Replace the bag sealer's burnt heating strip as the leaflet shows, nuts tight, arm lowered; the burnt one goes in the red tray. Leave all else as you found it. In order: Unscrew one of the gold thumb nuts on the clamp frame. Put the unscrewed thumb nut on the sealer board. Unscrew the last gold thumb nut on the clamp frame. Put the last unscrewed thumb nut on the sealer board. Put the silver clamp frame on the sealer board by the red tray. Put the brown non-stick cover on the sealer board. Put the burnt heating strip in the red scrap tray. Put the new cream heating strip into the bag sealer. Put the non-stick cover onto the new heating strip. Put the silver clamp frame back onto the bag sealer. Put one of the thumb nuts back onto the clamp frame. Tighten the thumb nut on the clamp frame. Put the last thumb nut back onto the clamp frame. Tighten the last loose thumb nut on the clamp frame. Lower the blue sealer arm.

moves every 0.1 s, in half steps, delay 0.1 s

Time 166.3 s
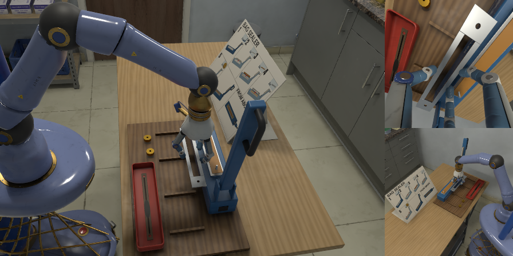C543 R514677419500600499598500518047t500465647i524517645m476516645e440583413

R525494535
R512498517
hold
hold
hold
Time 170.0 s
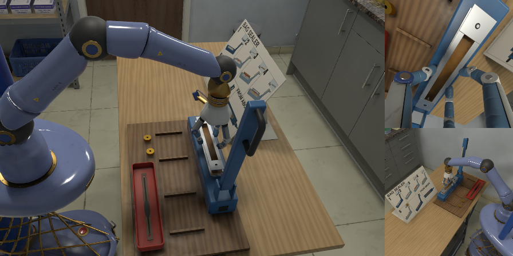C543 R527679434501600498598500518047t500464647i525516645m475516645e450593420

R501500499503500500500
R500502500
hold
hold
R500498500
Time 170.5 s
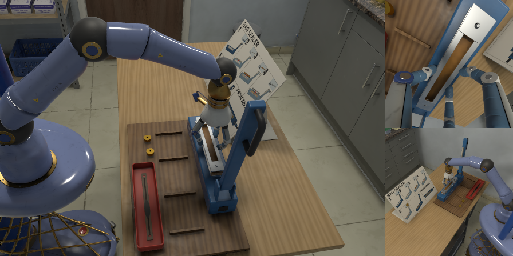C543 R527680434501600500598499518047t500464647i525516646m475516645e450593419

R500498500501500501500
hold
R500498500500500500500
Ri495496498m505496498
hold
hold
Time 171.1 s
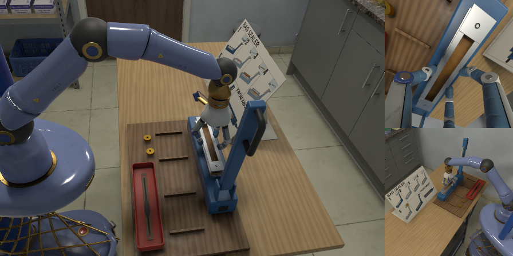C543 R527680434500600500598500519047t500465647i524516645m476516645e450593419

R500504500
R500508500503500500500
R499508499
R499506499
R500506500
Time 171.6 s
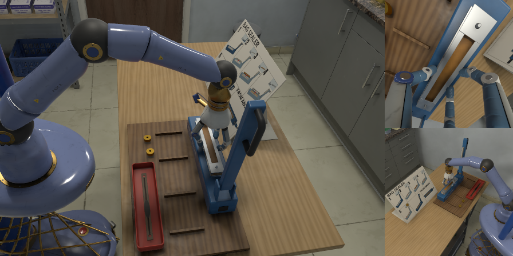C543 R527681433500600501598499519046t500465647i524517645m476517645e451593419

R500504500
R500502500
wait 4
Rt500505499i498498499m502497499
Rt500499500i499500500m501500500
Ri501500500m499500500
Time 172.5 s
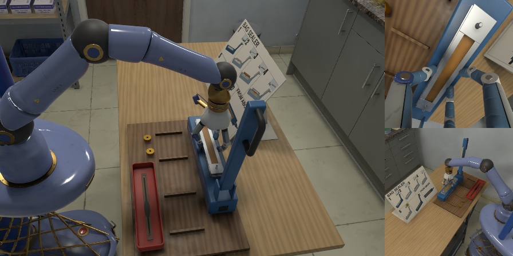C543 R527682434500600501598499519047t500465647i524517645m476517645e451594419

Rt500499500i502501500m498501500
Rt500498500i503501500m497501500
Rt500497500i503501500m497501500
Rt500495500i507502501m493502501
Rt500498499i507502501m493502501
Ri506501501m494501501
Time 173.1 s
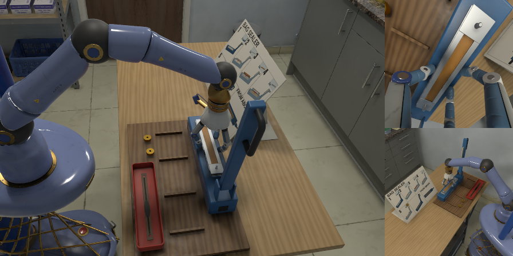C543 R527682434500600501598499519055t500460647i528519646m472519645e451594419

hold
Rt500501500i502500500m498500500
hold
R500496500
R500494500
R499482499m499500500
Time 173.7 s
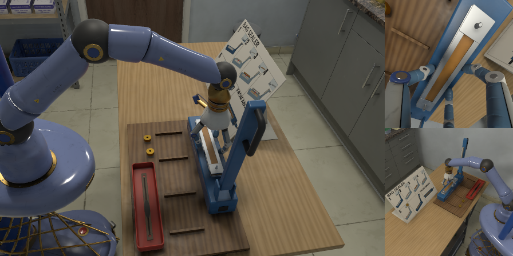C543 R527682434500600501598499519063t500460646i534520646m466520646e451593419

R500466500
R500460500
R500468500
R500480500
R500490500
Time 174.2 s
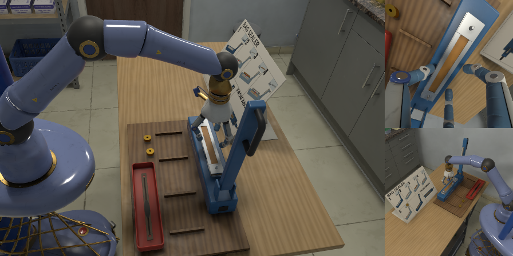C543 R527674434500600501598499519063t500460646i534520646m465520646e449592419

hold
hold
R484500502500492500500t500503500i498499500m502499500
R465502502500482500500t500508500i493496500m507496500
R438504504500468500500t500512500i490494500m510494500
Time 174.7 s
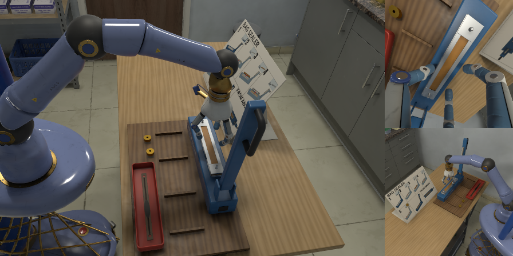C543 R526673434500600501598499521063t500461647i534520646m466520646e448590418

R415506504499454501500t500511500i490494500m510495500
R403514506499446501500t500503499i497498499m503498499
R398526507500442500500t500506498i492496497m508496497
R401538507500442500500t500502500i498499500m503499500
R405546506499444501500t500502500i497499500m502499500
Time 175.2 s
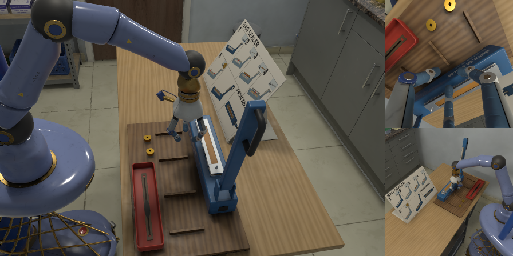C543 R503677435501600501580499560038t500473646i523513645m476514645e432579416

R410550504500446503500t500504499i495497499m505497499
R417546506500448503500t500499501i501500501m499500501
R438532504499462501500t500502500i498498500m503498500
R460520503499476501500t500498502i503502502m497501502
R482510502t500499501m498501501
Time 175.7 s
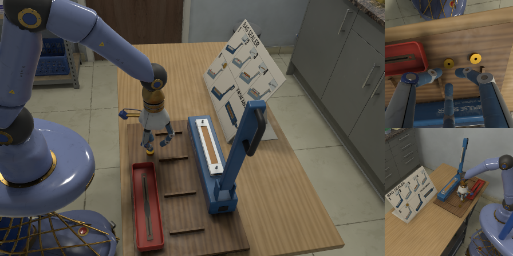C543 R481689437501600500544500590031t500476646i520511646m480512646e423574414

hold
Rt500499500
hold
hold
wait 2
R499510499
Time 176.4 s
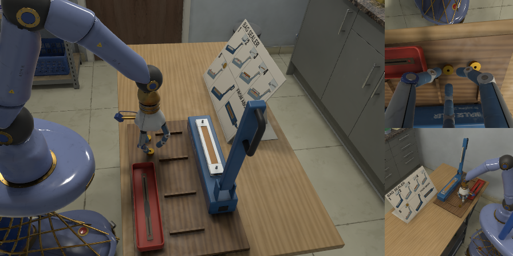C543 R478691437500600500540500592035t500474647i522513647m478512647e422574415

R497520497
R497526497
R499526499
R499524499
R500520500
